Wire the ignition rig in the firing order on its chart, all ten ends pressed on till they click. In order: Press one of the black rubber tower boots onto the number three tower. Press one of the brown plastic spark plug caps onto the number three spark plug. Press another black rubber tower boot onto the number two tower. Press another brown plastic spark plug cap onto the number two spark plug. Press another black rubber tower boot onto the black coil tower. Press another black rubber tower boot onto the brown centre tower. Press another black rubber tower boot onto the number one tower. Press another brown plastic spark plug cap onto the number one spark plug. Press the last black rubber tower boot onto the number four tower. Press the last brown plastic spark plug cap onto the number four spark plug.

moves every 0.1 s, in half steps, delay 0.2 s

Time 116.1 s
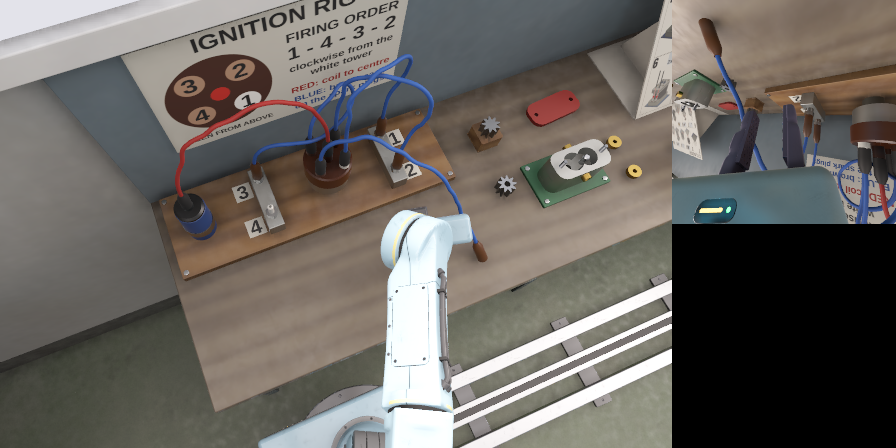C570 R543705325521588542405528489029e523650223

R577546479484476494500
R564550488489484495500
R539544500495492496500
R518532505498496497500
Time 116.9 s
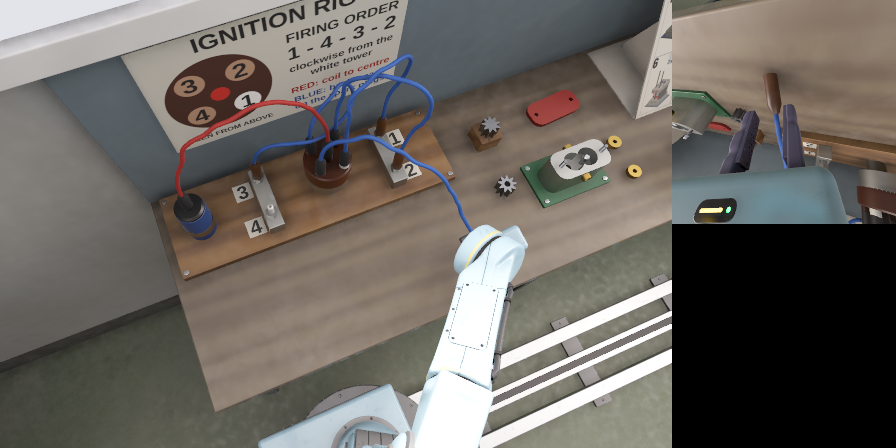C570 R567720319518593531413530461029e526650231

R503510505503500501500
R507522510504498502500
R509532513504498502500
R507534514
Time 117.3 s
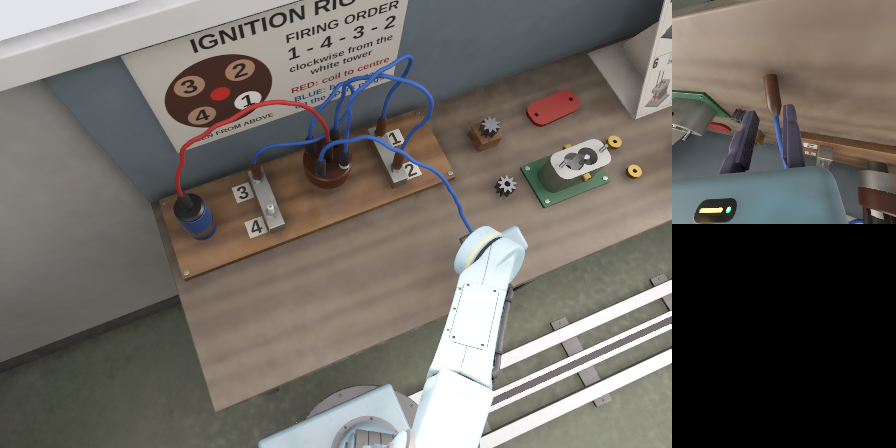C570 R567722320518593533413530461029e526650232

R506532513503498501500
R506526508
R503516505
R502510503
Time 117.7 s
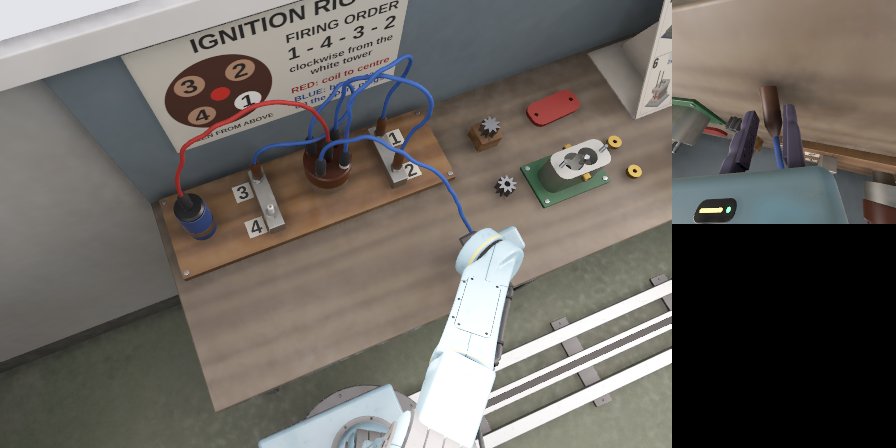C570 R569729322516592535413530460029e527650237

R501506502
hold
hold
R500500500500500500471
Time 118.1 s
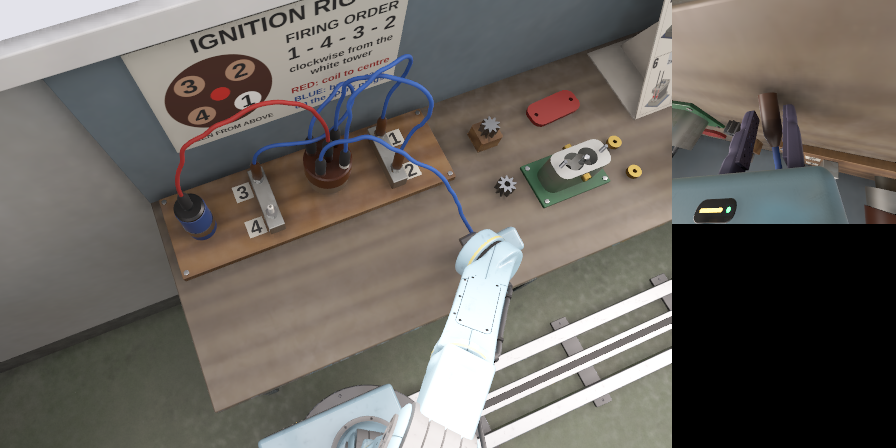C570 R569731323516592535413530460029e527651239

hold
hold
hold
hold
hold
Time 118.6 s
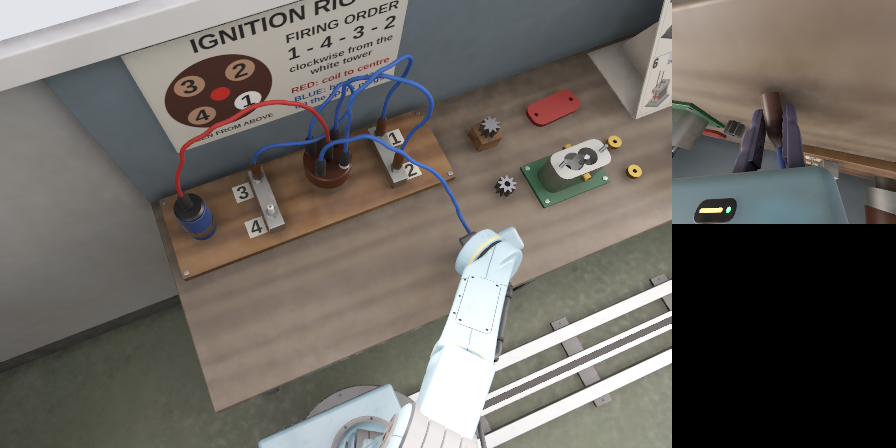C570 R569731323516592535413530460019e527651239

hold
hold
R496480501
R487460502501500502500
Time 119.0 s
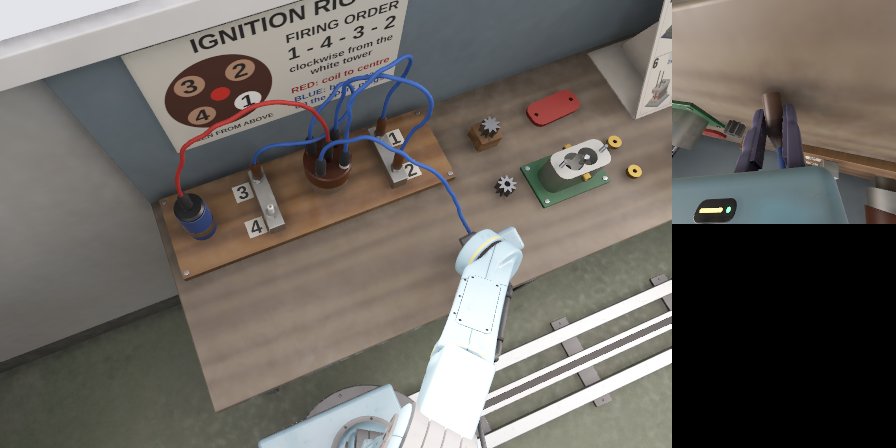C570 R569731323516592535413530460018e527651239

R463444506505500507500
R435444511509498513500
R410450513515496519500
R396462515519496524500
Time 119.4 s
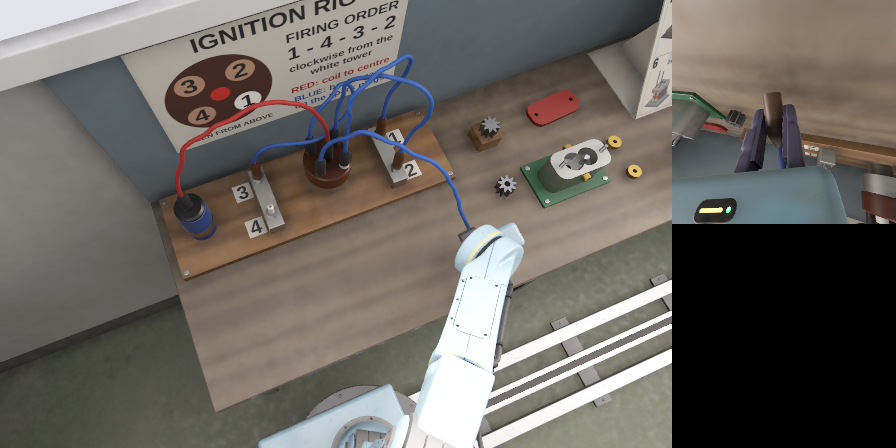C570 R566724324514592536413529461018e526650235

R392470516517494525500
R392472516517494525500
R390472517517494525500
R392472516517496525500
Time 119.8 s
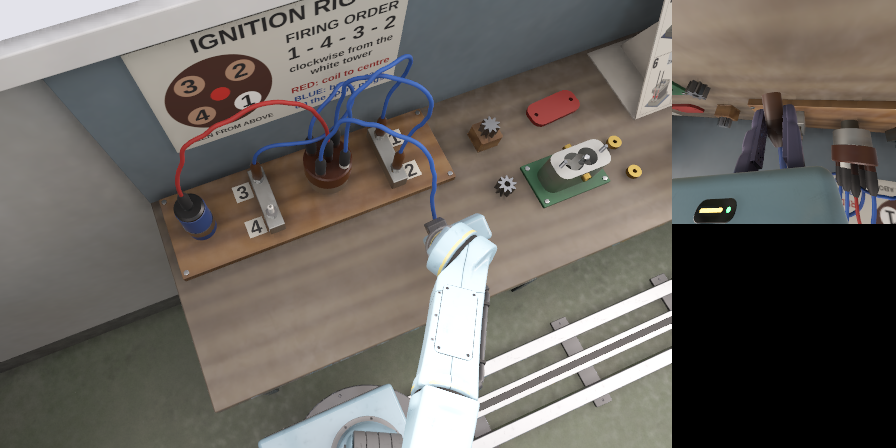C570 R544715326499588547410520461018e525650226

R389472515517496525500
R389472515519496524500
R392472516516496520500
R394472515512496518500
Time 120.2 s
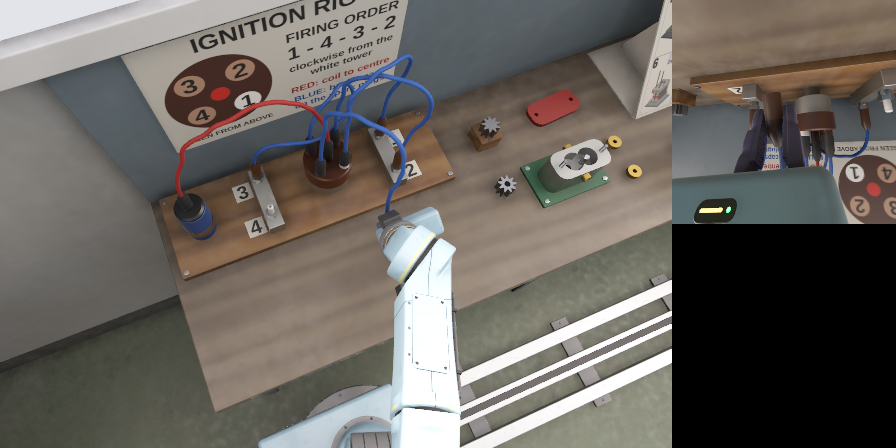C570 R520709330482580557409508460018e524650221

R394472515508496512500
R395474514
R395476514
R396484515
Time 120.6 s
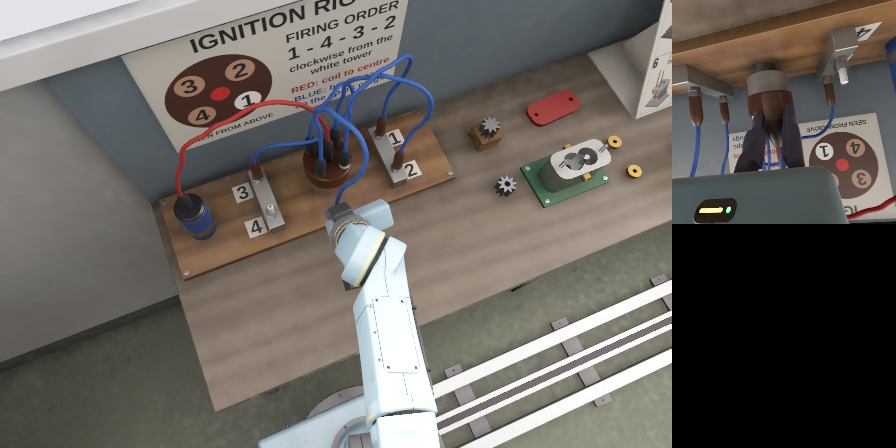C570 R497703333470571564409500458018e523650221

R409500519
R425514522
R455524519
R480526514
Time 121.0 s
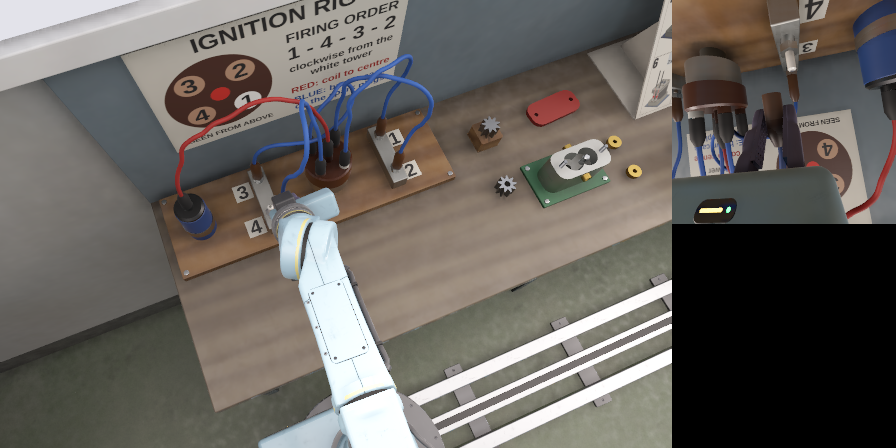C570 R475700336470571564410500457018e520650228

R495516506
R498506501
hold
hold
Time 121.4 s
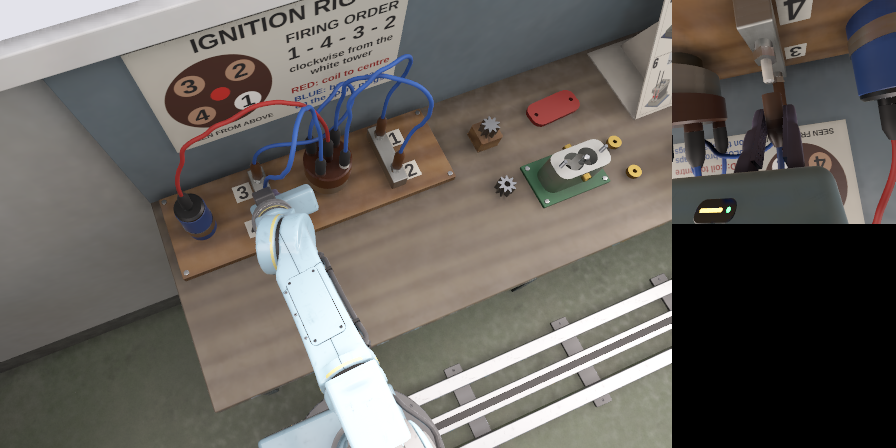C570 R469704339470571564410500457018e519650234

hold
hold
R500502500
R501506502502500499500
R501510502
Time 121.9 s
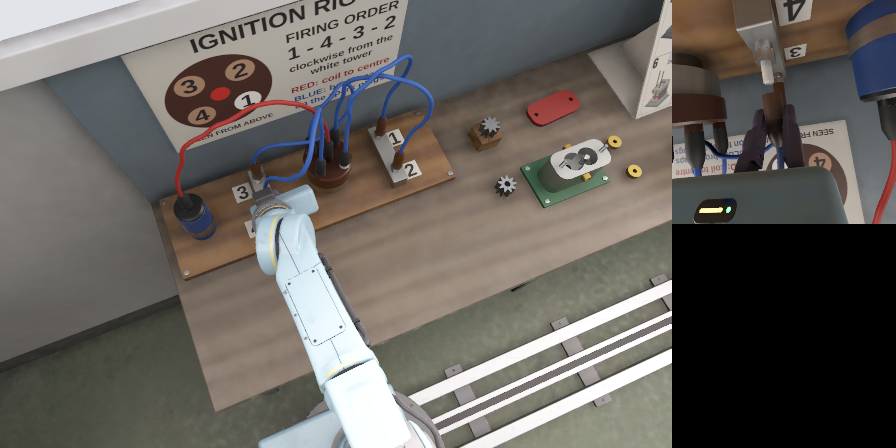C570 R469704339470571564410500457018e519650234

R500510500
R500512500
R500514500
R500520500
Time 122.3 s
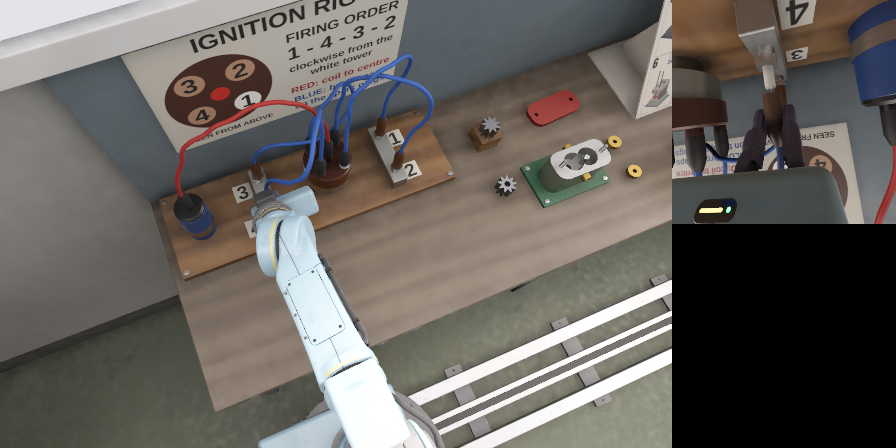C570 R469706339470570564410501457018e518650235

R500524500
R500526500500500500500
R500530500
R500536500
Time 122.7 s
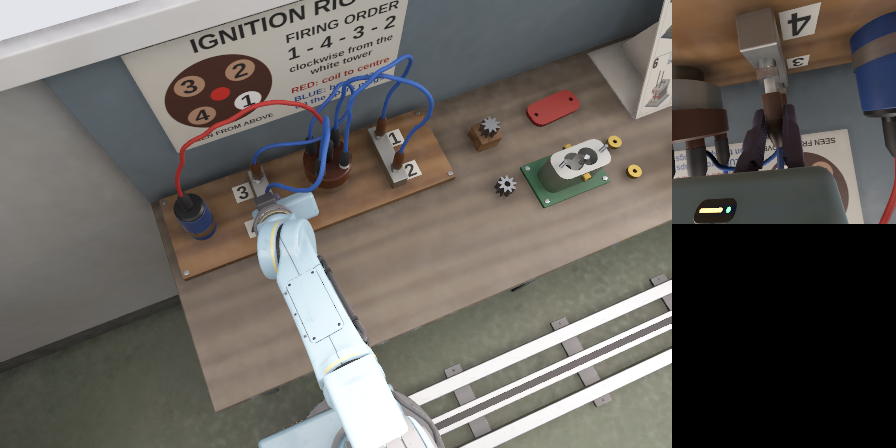C570 R469709339470570565410501457018e518650235

R500534500
R499542503
R499548503
R499548503
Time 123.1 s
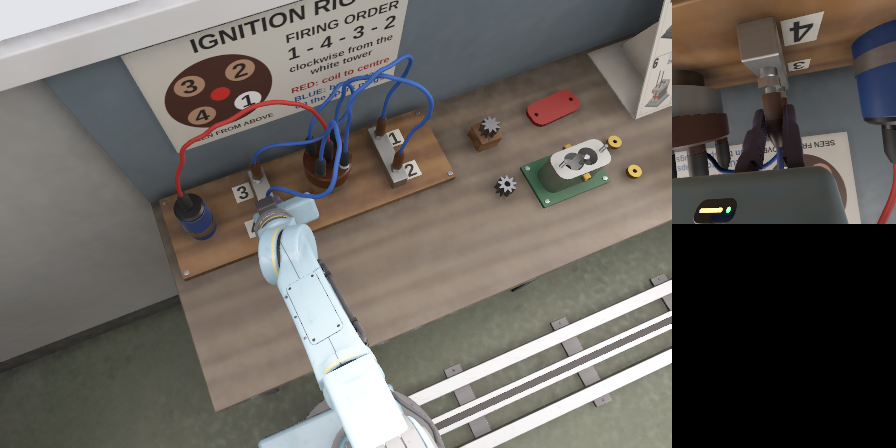C570 R469711339470568567410502457018e518650236

R499542503
R500522500
R500508500
R500500500
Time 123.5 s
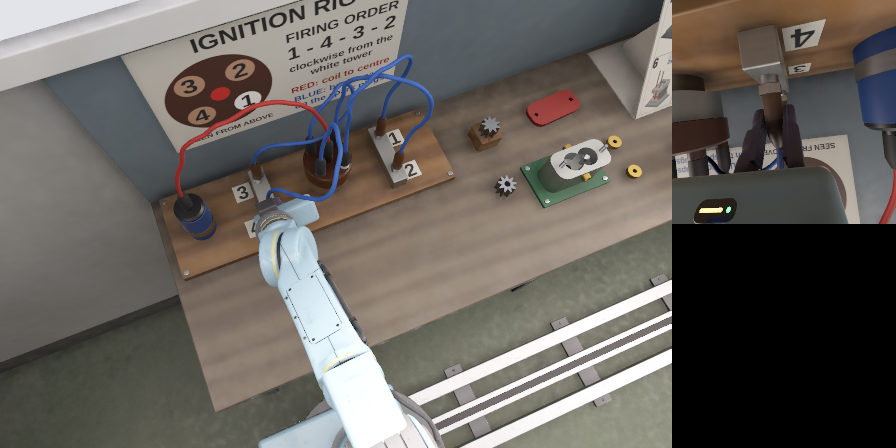C570 R469713339469568567410502457018e518650236

R500496500
R502494499
hold
hold
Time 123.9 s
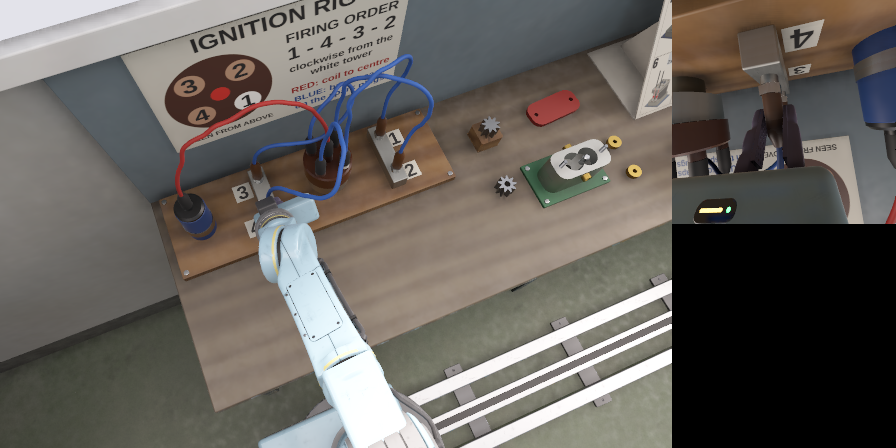C570 R469713339470570565409501458018e518651236

R502496499500500500510
R500498500500500500505
R502500499
hold
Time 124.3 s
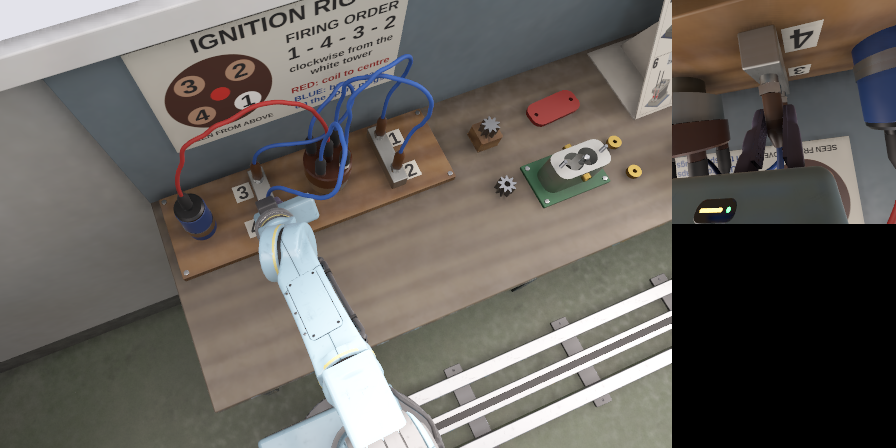C570 R469713339470570565410500457019e518650236

hold
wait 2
R504490488
R509474474
R517458457496500498500
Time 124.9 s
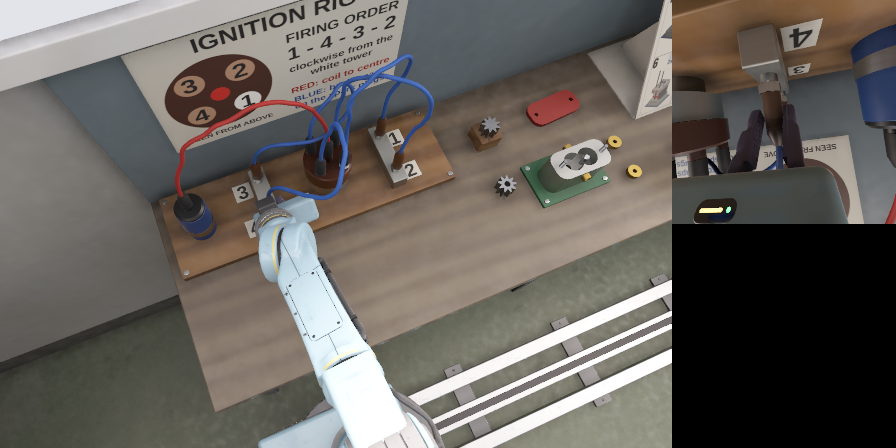C570 R469712339470570565410500457023e518650236

R523450445489500495540
R527448433483498492540e504500434
R531454428476498490540
R533456421472498488538
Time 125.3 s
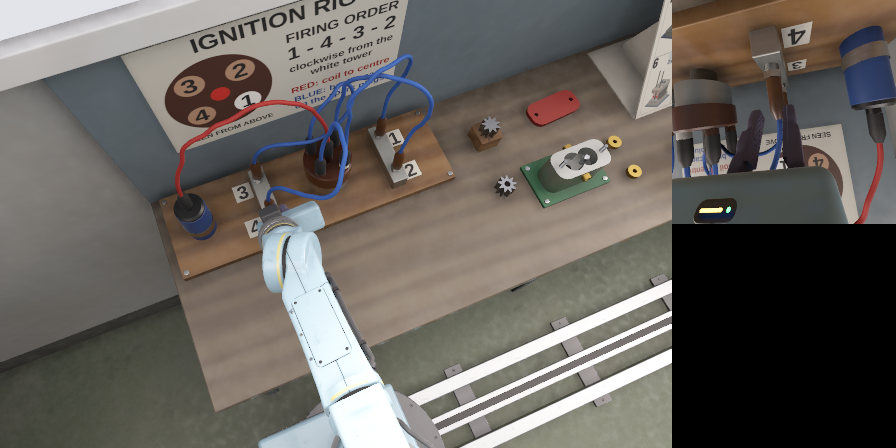C570 R473704330471573562409500458024e520650226

R532460420471496486500
R528464425474496486500
R524470435479498490500
R517480454487498495500
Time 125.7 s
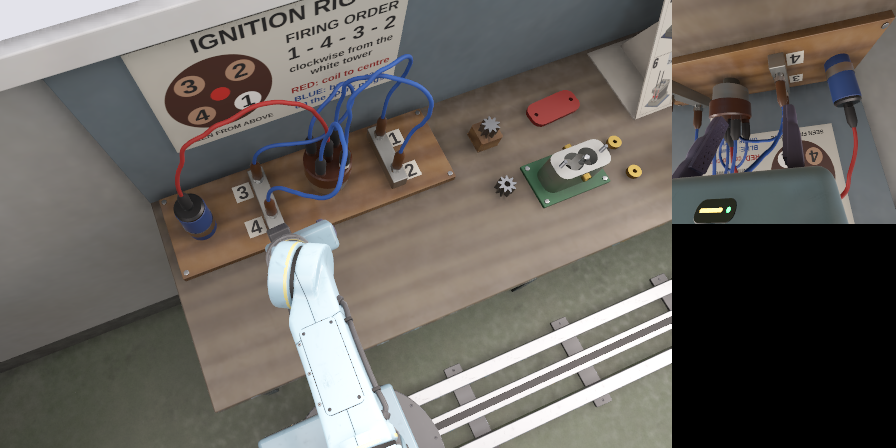C570 R479695314477585547410500456072e521651214

R512488472
R505494487
R502498496499500498500
hold
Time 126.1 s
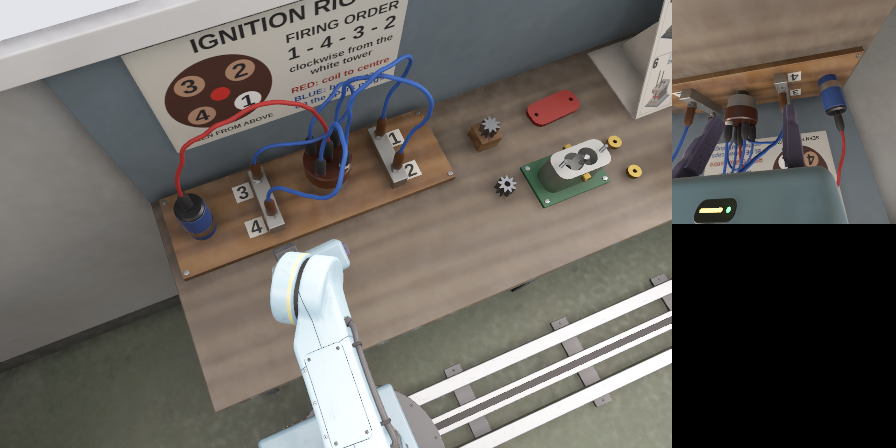C570 R484690304480590538411500455072e522652208

hold
hold
hold
hold
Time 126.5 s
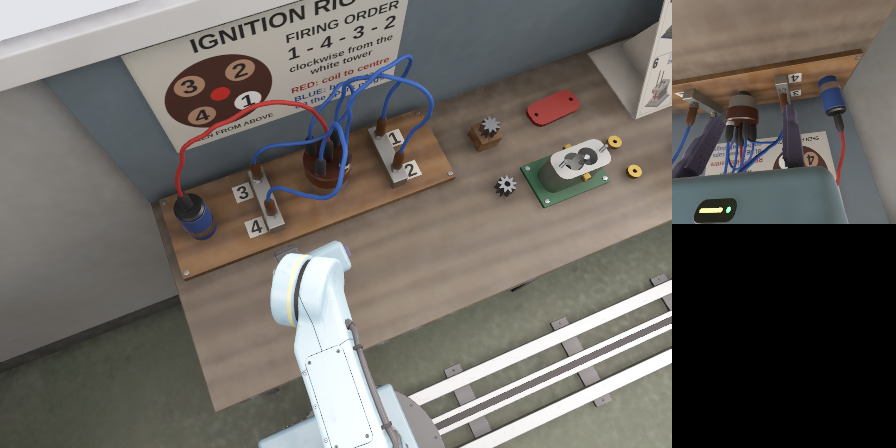C570 R484690303481591538411500455072e522652208

hold
hold
hold
hold
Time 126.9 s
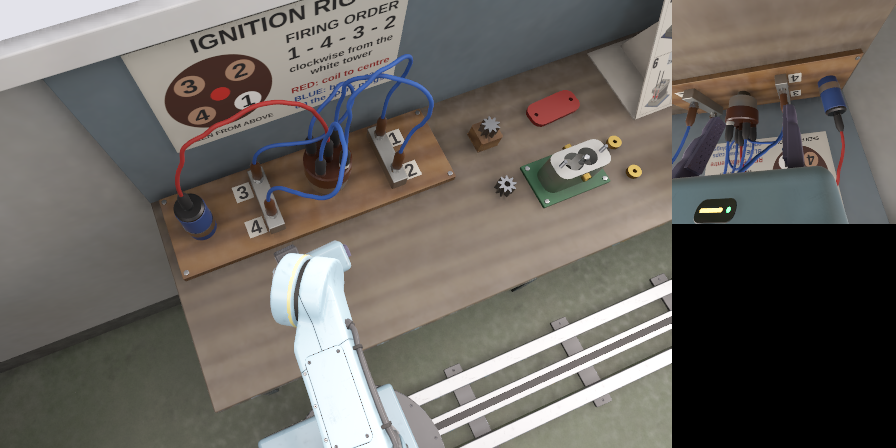C570 R484690303481591538411500455072e522652208

hold
hold
hold
hold
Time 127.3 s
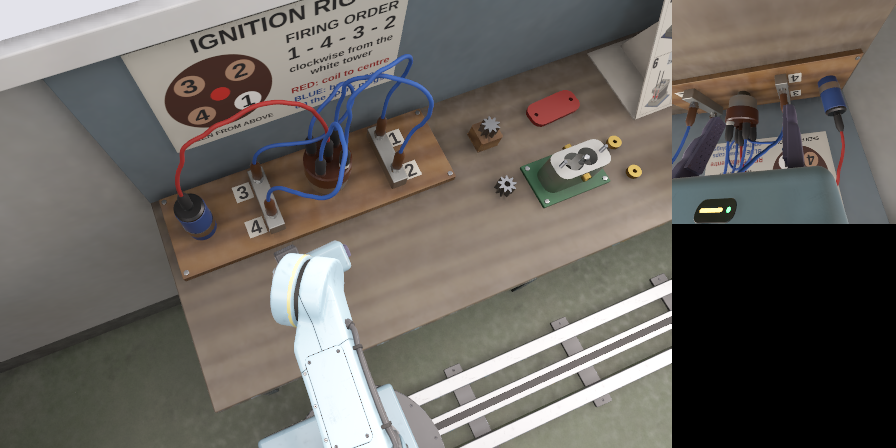C570 R484690303481591538411500455072e522652208

done
